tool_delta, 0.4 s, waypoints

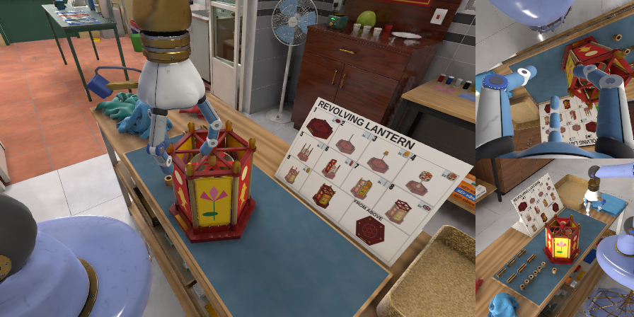R -87 248 333, 0 100 -2, 25 2 97, 66, tips 0 -41 147, 36 21 147, -36 21 147. Base. Camera 1396, 2 62 79, 100 -4 0

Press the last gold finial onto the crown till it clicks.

done
